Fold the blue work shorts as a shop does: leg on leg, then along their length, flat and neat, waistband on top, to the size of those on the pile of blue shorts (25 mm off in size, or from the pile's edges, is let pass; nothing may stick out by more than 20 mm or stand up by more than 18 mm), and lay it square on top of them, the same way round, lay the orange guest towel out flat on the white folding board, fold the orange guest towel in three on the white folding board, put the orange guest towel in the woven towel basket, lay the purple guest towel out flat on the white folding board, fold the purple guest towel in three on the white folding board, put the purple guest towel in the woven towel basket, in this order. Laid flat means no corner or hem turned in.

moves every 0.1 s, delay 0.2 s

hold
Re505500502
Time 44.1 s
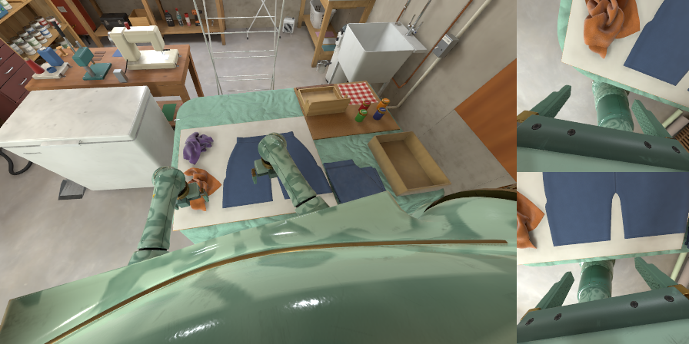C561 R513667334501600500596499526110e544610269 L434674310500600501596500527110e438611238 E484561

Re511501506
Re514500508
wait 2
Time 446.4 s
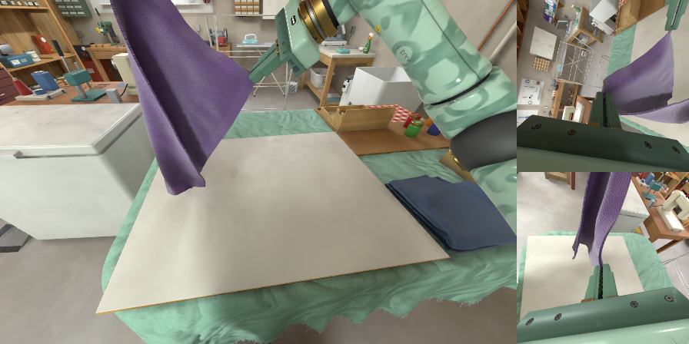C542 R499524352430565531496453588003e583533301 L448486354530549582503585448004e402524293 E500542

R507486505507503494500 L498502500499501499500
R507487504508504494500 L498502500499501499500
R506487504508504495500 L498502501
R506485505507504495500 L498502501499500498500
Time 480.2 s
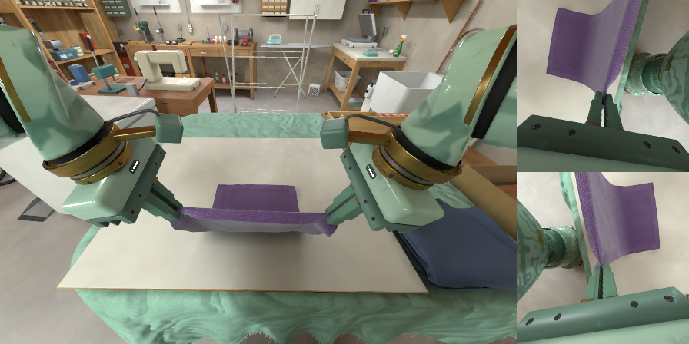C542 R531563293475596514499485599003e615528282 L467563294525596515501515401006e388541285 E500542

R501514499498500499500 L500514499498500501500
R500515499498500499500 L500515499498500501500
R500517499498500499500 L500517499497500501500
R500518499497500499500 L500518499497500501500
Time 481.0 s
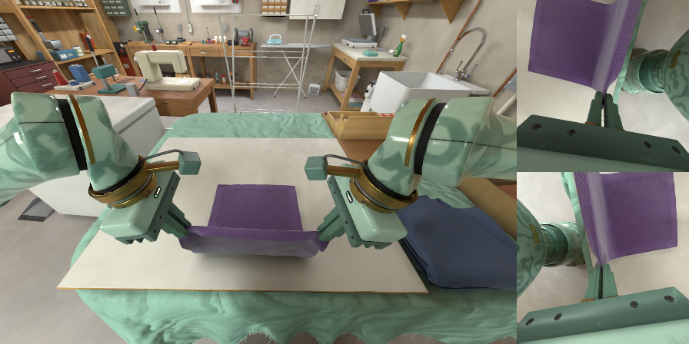C542 R531578292477597507499492600003e615537284 L467577294522597507501507400006e388551284 E500542

R501522501494500498500 L500523501494500502500
R500523504493500498500 L500523504493500502500
R500523508492500498500 L500523507492500502500
R500522510492500498500 L500522511492500502500
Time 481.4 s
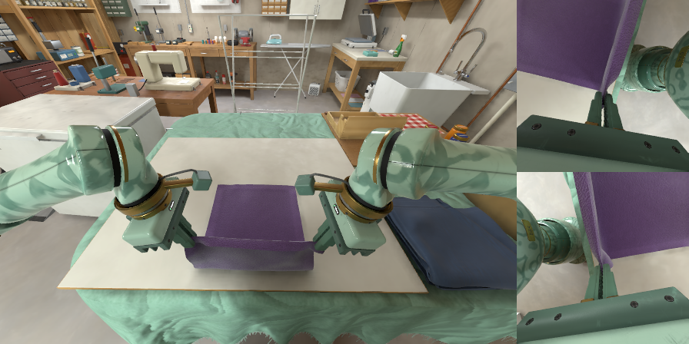C542 R531588293480598500499500600003e613543285 L467587294520598501501500400006e389559284 E500542

R500521512492500498500e491517505 L500521512492500502500
R499520513492500498500 L499520512492500501500
R499518513492500498500 L499519512492500501500
R500516513493500498500 L500517513492500501500
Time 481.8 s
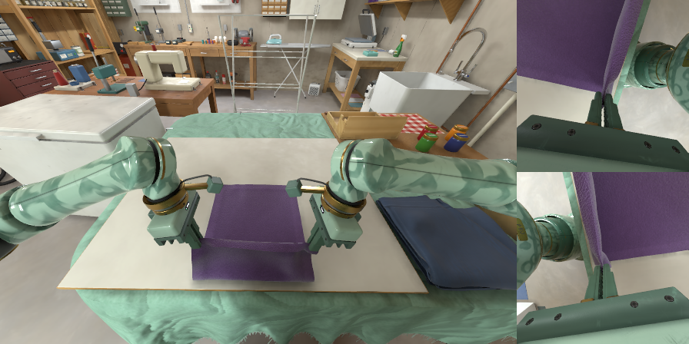C542 R531598297483598487499513599003e610550287 L467597299517598488501488401006e392564284 E500542

R500515513493500499500 L500515514493501501500e512509505
R500514513493500499500 L500513514493501502500e512508505
R500512514494500499500 L500512513494500501500
R499511513494500499500 L500511512494500501500
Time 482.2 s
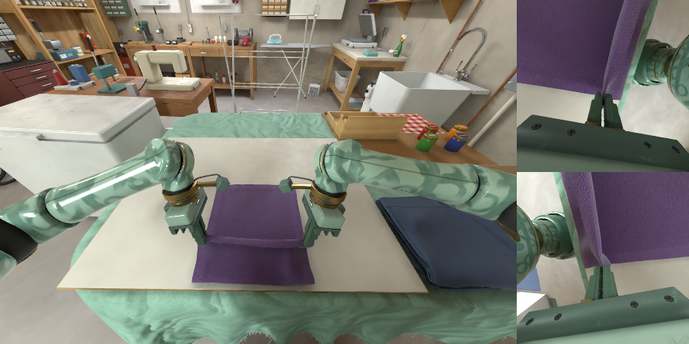C542 R531606303486596475499525597003e606554289 L467605305515596475501475403006e396569286 E500542

R499510512494500499500 L499511512494500501500
R500510511495500499500 L500510511495500501500
R500509509495499499500 L500509509496500501500
R500508507496499499500 L500508507496500501500
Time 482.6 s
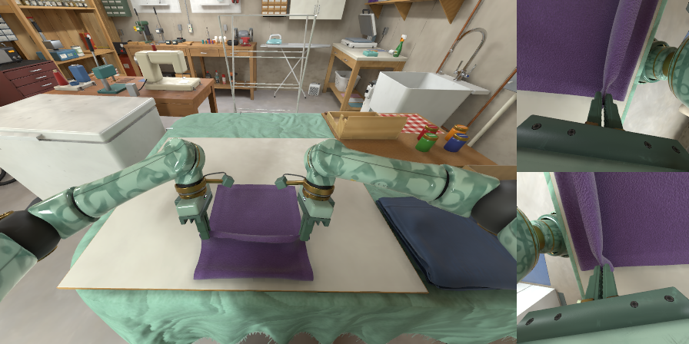C542 R531611309487593466499535594003e601557292 L467611311513593466501465406006e401570288 E500542

R500508507497500499500 L500508506496500500500
R500507506497500500500 L500507506497500500500
R500506505497500500500 L499506506498500501500
R500505504497500499500 L500505505498500501500
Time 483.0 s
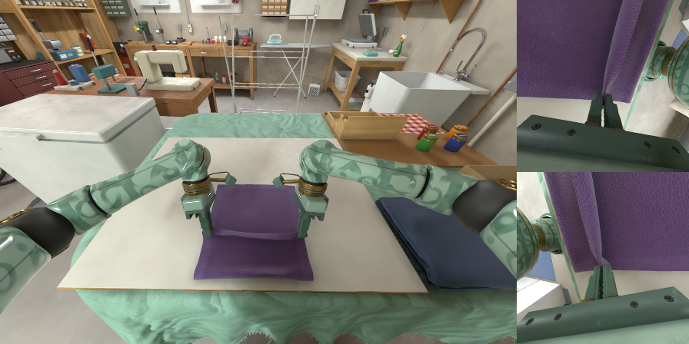C542 R531616313489591459499541591003e596559294 L467615315512590459501459409006e406571290 E500542

R499505504497500499500 L500505504498500500500
R500505504498500500500 L500505503498500500500
R500504503498500500500 L500504503498500500500
R500502501
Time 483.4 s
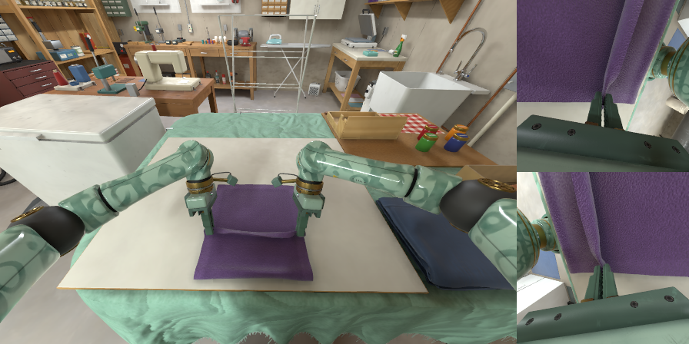C542 R531618316490589455500545589003e593560295 L467618317511589456501455411006e408572291 E500542

hold
hold
hold
hold
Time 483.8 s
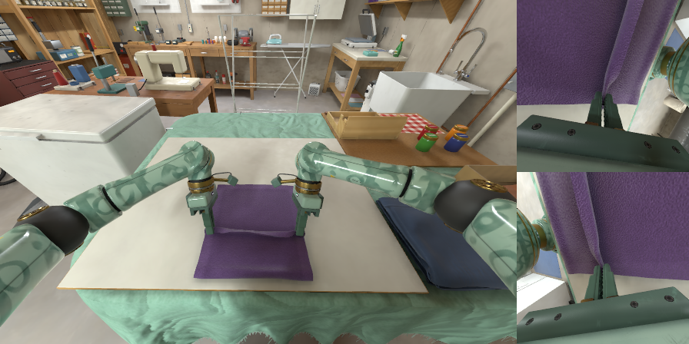C542 R531620316490588454499547588003e592561296 L467619318511588454501454411006e410572292 E500542

R500500503 L500500502
R500500505500500500510 L500501505500501500503
R500500504500500500505 L500501505
R500501502501500500509 L500500503500500500506
R500500501
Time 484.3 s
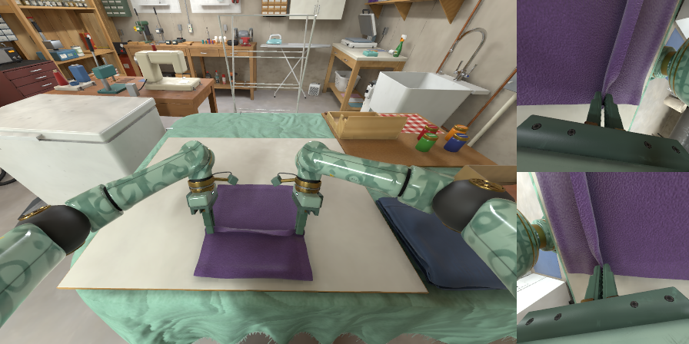C542 R531620317490588454500547588003e591561296 L467619319511588454501454411007e411572292 E500542

R500500501501500500514 L500499500501500500508
L500500501
R499500501 L500500501501500500500
R499499502501500500500 L500500502502500500500
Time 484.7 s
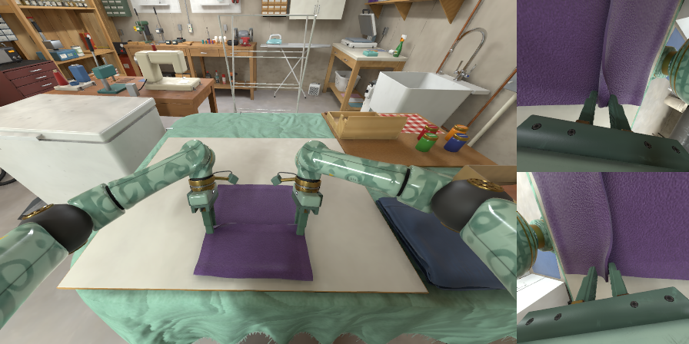C542 R531620319490588455500546589022e591561296 L467619320511588454501454411022e411572293 E500542

R500499504502500500500 L500500504502500501500
R500499505503500500500 L500499505502500500500
R500499506503500500500 L500499507503500500500
R500499507502500500500 L499499508
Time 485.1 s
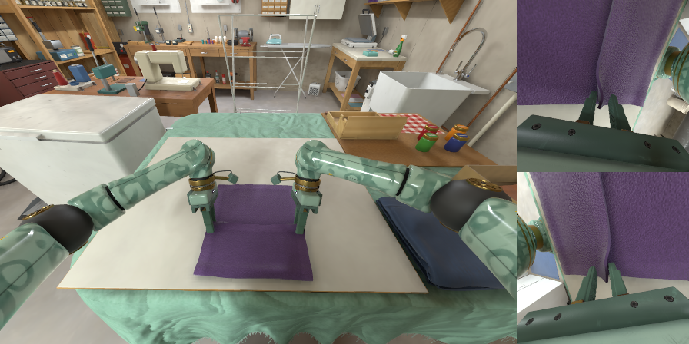C542 R531620319490589455500545589022e590561296 L467620321511589456501456410022e411572293 E500542

R500499509502500500500 L500499508502500500500
R500499510503500500500 L500499509503500500500
R500499509503500500500 L500499509503500500500
R500499509502500500500 L500498509502500500500
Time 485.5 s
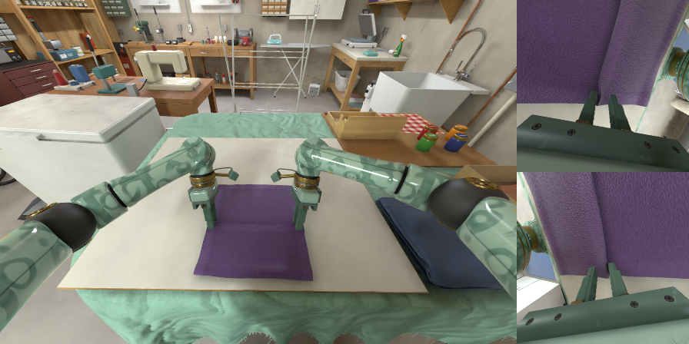C542 R531620323490591459500541591022e589561297 L467619325511591459501459409022e413572293 E500542

R500498509502500500503 L500498509503500500500
R499496509504500500500 L500496509504500500500
R499494509506500501500 L500494509505500500504e501502500
R500490509506500501500 L500490510506499500500
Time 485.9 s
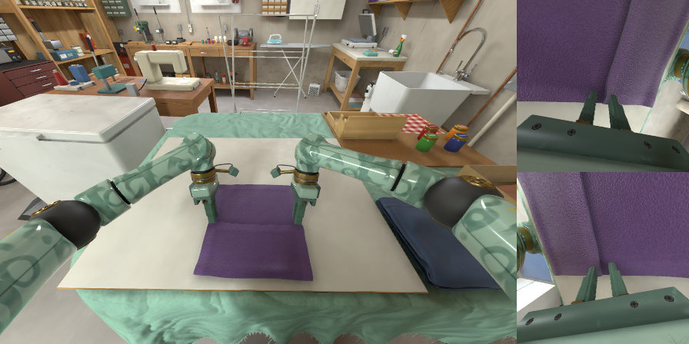C542 R531619328490592462499538593025e588560298 L467619329511592463501462407022e414571294 E500542

R501487510506500500503 L500488510506499499503
R500486511506500501500 L500486510506500499500
R499487510506500501500 L499487510506500500500
R500489511505500501500 L500489512506500500500
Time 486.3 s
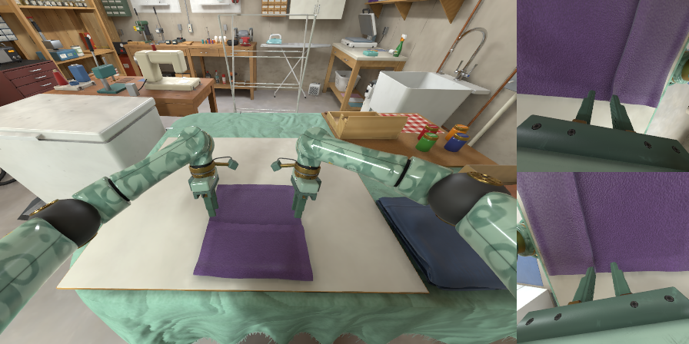C542 R531616331489595469499531595028e589558298 L467615333511595469501469405028e414571294 E500542

R500492513505501500504 L500492513505500499504
R500496514506501501500 L500496513505500499500
R500498514506500501500 L500498515506500499500
R500499516505500501500 L500499516505500499500
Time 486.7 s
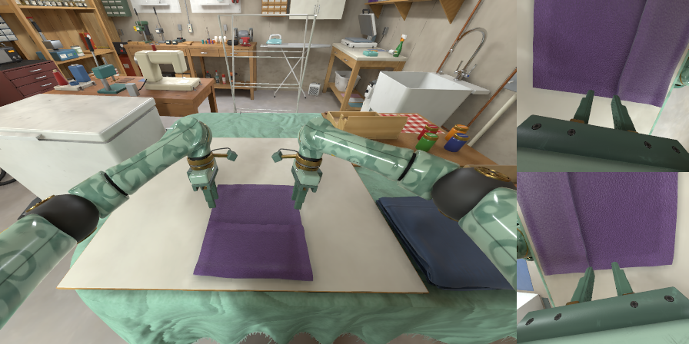C542 R531611338488597478499522598032e589556298 L467610339512597479501478402032e414569296 E500542

R499498518505500501504 L500499517505500499504
R499499519505500501500 L499499519506499499500
R500499520505500501500 L500499520506499499500
R500499521506500502500 L500499521505500499500
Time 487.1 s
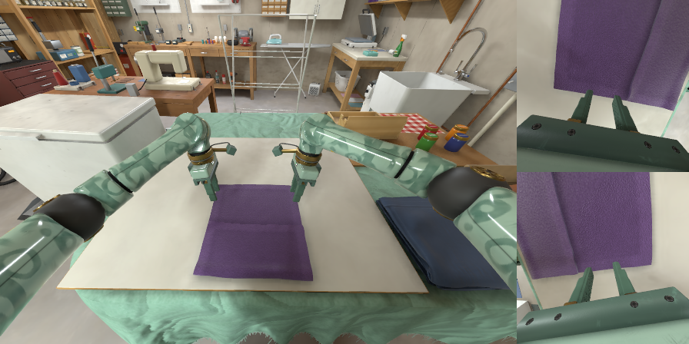C542 R531610345486598486499514599036e587556299 L467610346514598486501486401036e417569296 E500542

R499499521506500501500 L499499521505500499500
R500500513 L500499512
R499499503501500500503 L500499503
R500499499
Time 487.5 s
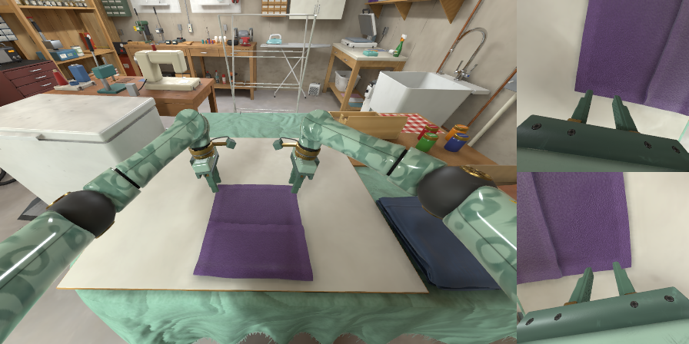C542 R531610353484599493499507600036e583556300 L466609355516599493501493400036e422568298 E500542

hold
hold
hold
R501500503 L501501504
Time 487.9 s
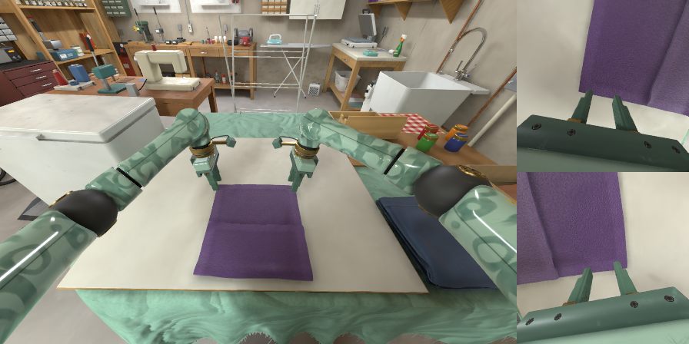C542 R531610355485599495499505600039e582556300 L466609357516599495501494400036e422568298 E500542

R502502507 L502502508
R503505510 L503504511
R503507512 L503506514
R504509513499501500500 L503508515500500500500
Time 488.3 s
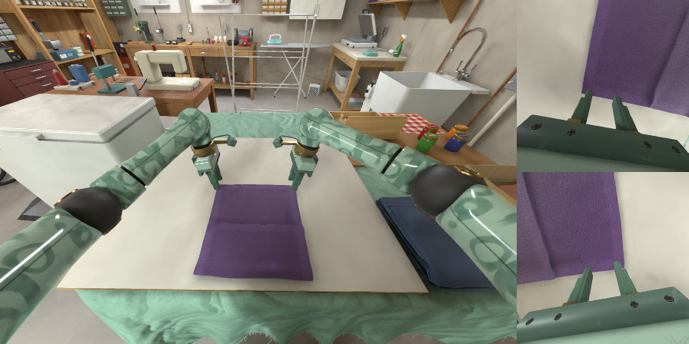C542 R531611357485599494499505600039e581557301 L467610359516599494501494400036e424568299 E500542

R504512513 L503511513
R502514509500500500500 L502514509500500500500
R501515504 L501515505
R500515500 L501514502500500500500
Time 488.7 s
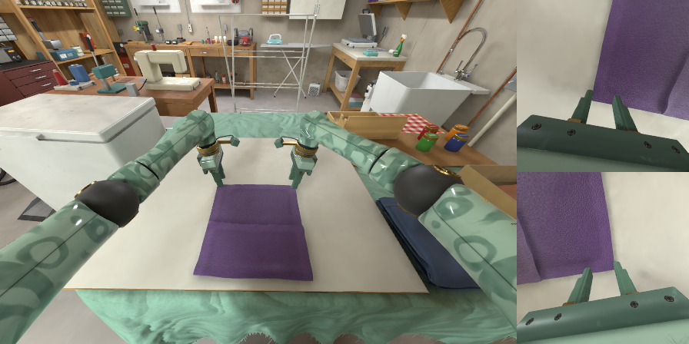C542 R533615363484599493500507600039e574558302 L468614365516599494501494400036e433565301 E500542

R500513500 L500513500
R500510500 L500511499
R500507499500500500500 L499508499
R500503499
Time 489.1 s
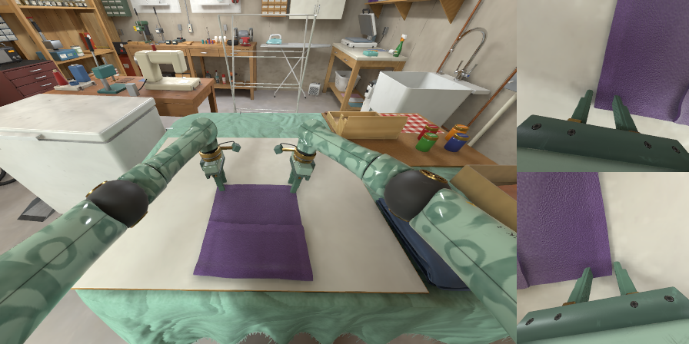C542 R533622364484599493499507600039e571560302 L469622366516598493501493400036e437565301 E500542

R500501499500500500497
L500501500500500500503
R500501500500500500490 L500501500500500500503
hold
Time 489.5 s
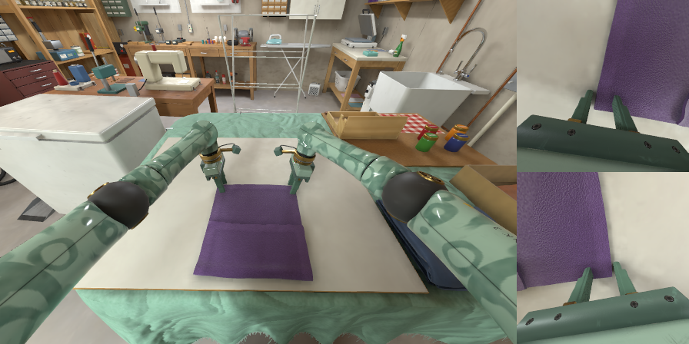C542 R533624364484599493499507600036e570561302 L469623367516598494501493400036e437566301 E500542

R500501500500500500509
hold
hold
hold
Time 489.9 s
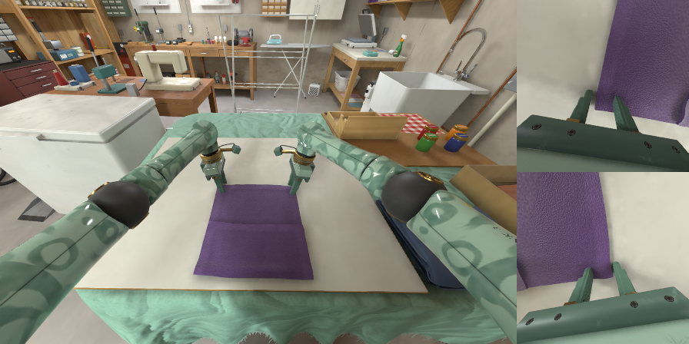C542 R533624364484599493499507600037e570561302 L469623367516598494501493400038e437566301 E500542

R500501499500500500494 L500501499500500500494
R500501499500500500490 L500501498500500500489
R500501498 L500501498
R501501498500500500492 L500501498500500500492
L500501497
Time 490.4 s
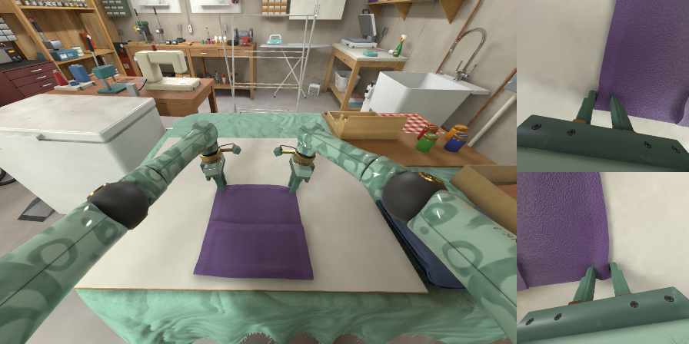C542 R533624363485599493499507600027e571561302 L469623366516599494501493400027e437566301 E500542

R500501498501500500496 L499502497500500500495
hold
R500501498500500500494 L500502498500500500495
R501501497 L500501497
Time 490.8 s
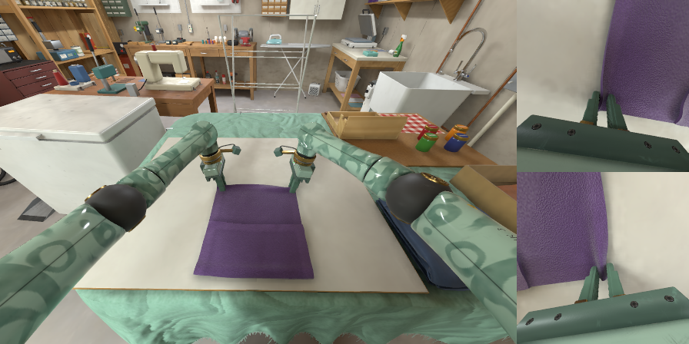C542 R533623363484599493499506600015e572562301 L469623365516599494501493400015e436567301 E500542

R501502498500500500497 L500502497500500500497
R501501498
R500501497 L500502497
hold
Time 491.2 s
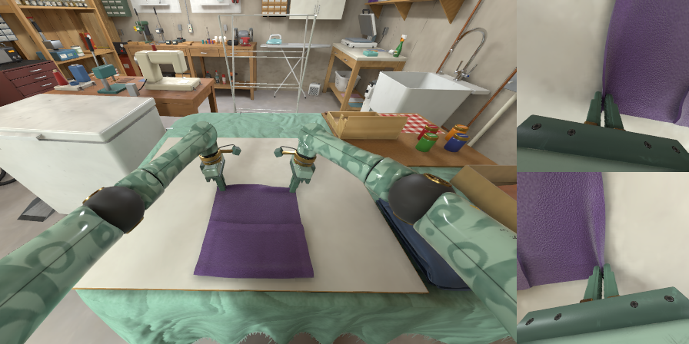C542 R533623362484599493499507600005e574562301 L469623365516599494501494400008e434568300 E500542

R500501497 L500502496
R500501497500500500490
hold
hold
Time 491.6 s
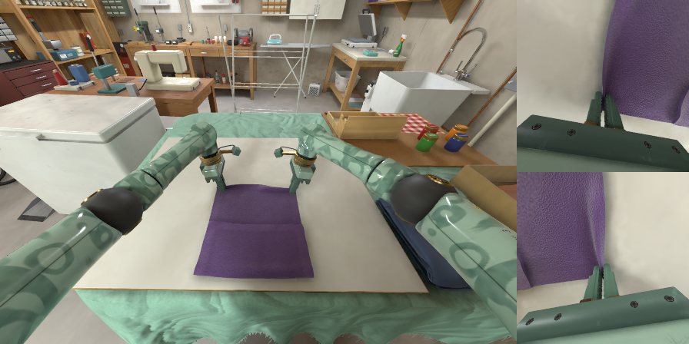C542 R533623361484599494499506600005e575562301 L469623364516599494501494400008e433569300 E500542

R501498498 L499498498
R501495497 L499495496
R500492497501500500500 L500493496501500500500
R500490497 L500491496501500500495
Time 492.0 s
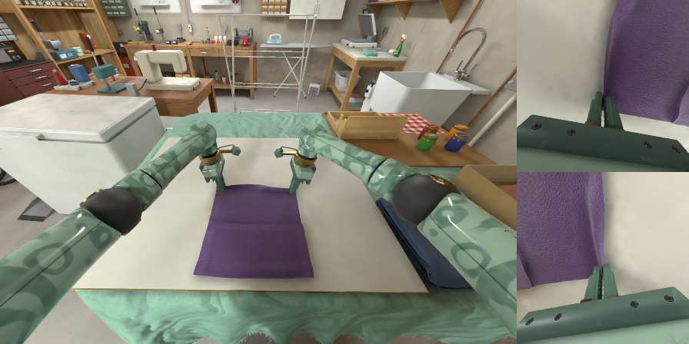C542 R533623361484599494499506600004e575562300 L469622364516599494501494400006e433569300 E500542

R500489496501500500500 L500490496501500500500
R500489496 L500489496501500500500
R500489496501500500500 L500488495501500500500
R500488495502500500500 L501488495501500500500
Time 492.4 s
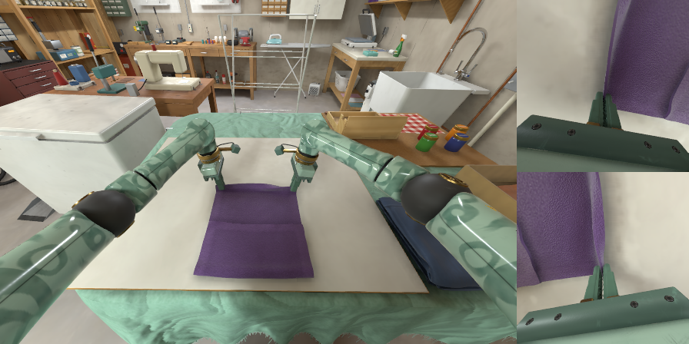C542 R533619359484599495499505600004e579561300 L469618362516599496501495400003e430570299 E500542

R500487493 L500487494502500500500
R500486492501500501500 L500486493
R500486492502500500500 L500486491502500500500
R500486491503500500500 L500486490502500500500
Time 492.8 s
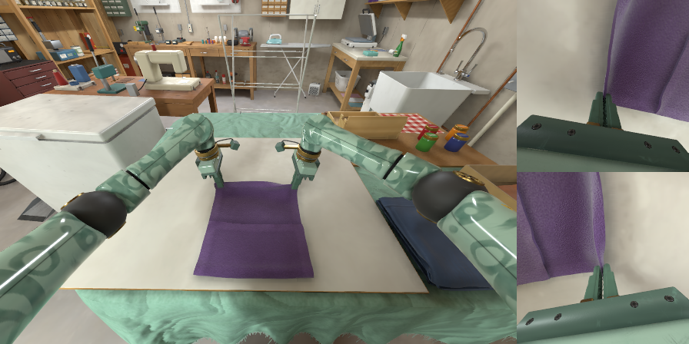C542 R533614357485599497499503600004e583559299 L469613360516599498501498400003e426570298 E500542

R500485489 L500486488502500500500
R500485487502500500500 L500485487502500500500
R500485484503500500500 L500485484503500500500
R500484481504500500500 L500484481503500500500
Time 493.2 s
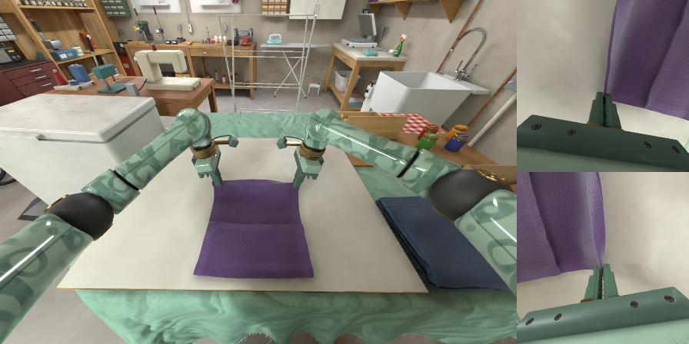C542 R533607353484599501499499600004e588557298 L469606355516599502501501400003e420569297 E500542

R500483479503500500500 L500484479503500500500e484499494
R500484477503500500500 L500484477503500500500e484499493
R500486474503500500500 L499485474503500500500
R499487473503500501500 L499487473503500500500
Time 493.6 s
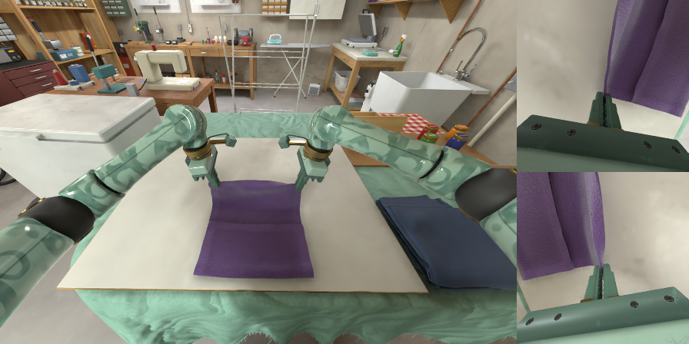C542 R533600345484599506499493600004e596554295 L469600347515599507502507400003e413569295 E500542

R499490473504500501500 L500490473504501500500
R500493473504500500500 L500493473504500500500
R500497473504500499500 L500497473504500500500
R500502473504500499500 L499502473504500500500
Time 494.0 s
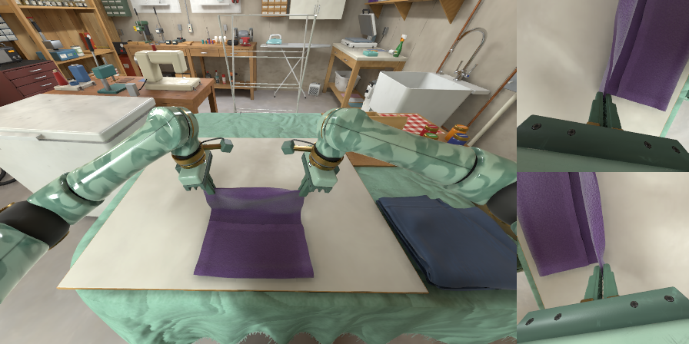C542 R533596334484598512500488599004e604551292 L468595336515598513501513401003e404567291 E500542

R499506473504500500500 L499506473504500501500e489508489
R499509473504500500500 L500508473504500501500
R500511474505500499500 L500510474504500501500
R500511475505500499500 L500512475504500501500
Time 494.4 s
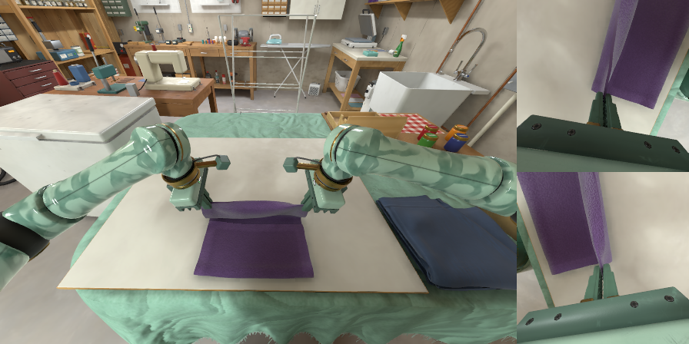C542 R532596323484597518500481598004e609551288 L468596325515597519501519402003e398569287 E500542

R500511477504500500500 L500512477504500500500
R500511480504500500500 L500511479504500500500
R499512482503500499500 L499512481503500501500
R499513484503500499500 L499513484502500501500
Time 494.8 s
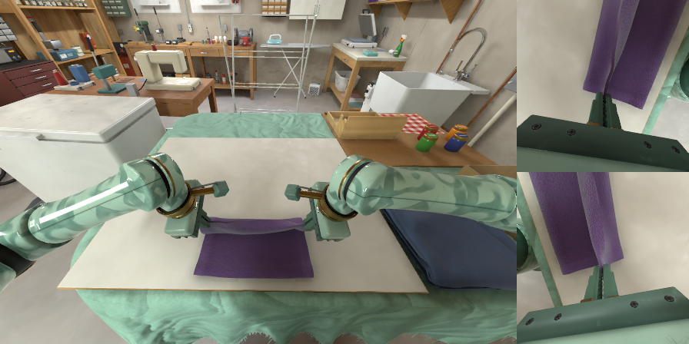C542 R532602311485595526500474596004e611554285 L468601313514595526501527404003e394573282 E500542

R500513486 L500513486502500501500
R500513487502500499500 L500513487502500501500e500513491
R500513488502500499500 L499512488502500501500
R499512490502500500500 L499512489502500500500
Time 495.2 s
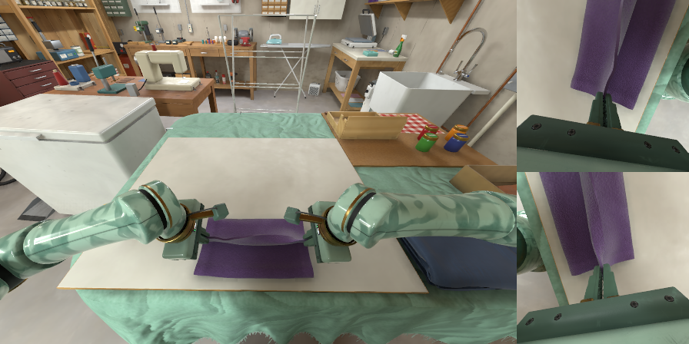C542 R532608304486595530499470595004e612558284 L468607306513595530501530405003e393576278 E500542

R500510491 L500510491
R500509491501500499500 L500509491500500501500
R500508492499501499500 L500508492
R500507492498501499500 L500508492499499501500
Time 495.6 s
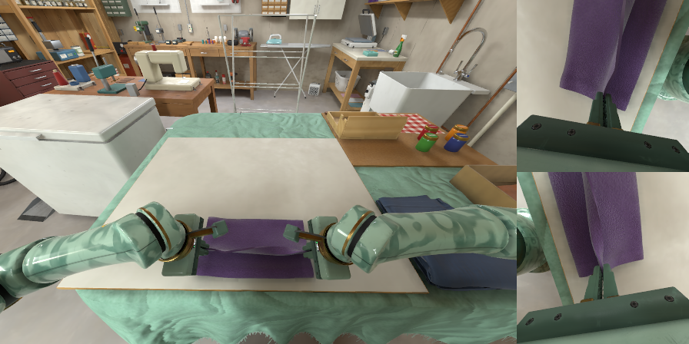C542 R532613300487594532499468595004e612562283 L467612301512594532501532405003e392581274 E500542

R500507493498500499500 L500507493498499501500
R500506494 L500506493498500501500
R500506494498500499500 L500506494498500500500
R500505494 L500505494498500500500
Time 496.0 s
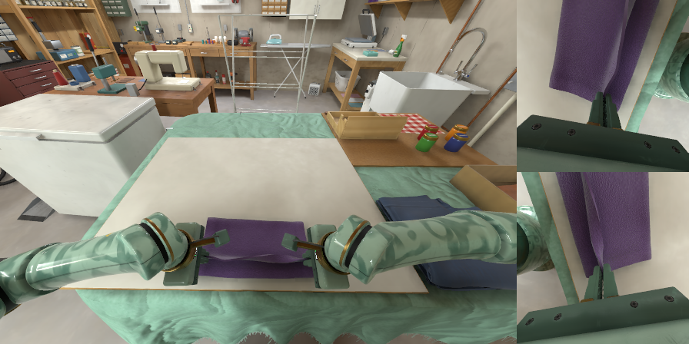C542 R532616296488595530499470595004e610564283 L467616298510595530501530405003e393583273 E500542

R500503496
hold
hold
L500500500
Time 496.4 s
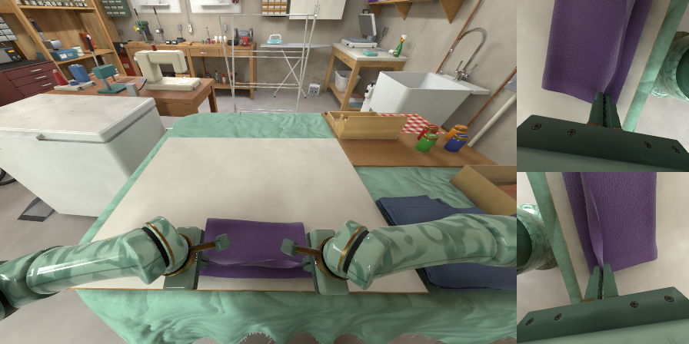C542 R532618294489595528499472596004e610566282 L467617296510596528501528404003e393584272 E500542

hold
L500500499
L500500496
R500499499500500500510 L500499495500500500510
R500499498499500500504 L500499496500500500506
L500499498499500500504
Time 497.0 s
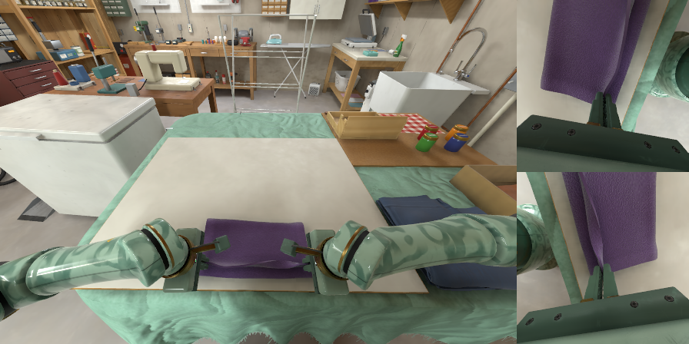C542 R532618294489595528499472596006e610566282 L467618295510596528501528404003e392584271 E500542

hold
R500500499499500500515 L500499499499500500513
R500499498
R501499497499500500500 L500499498499500500500
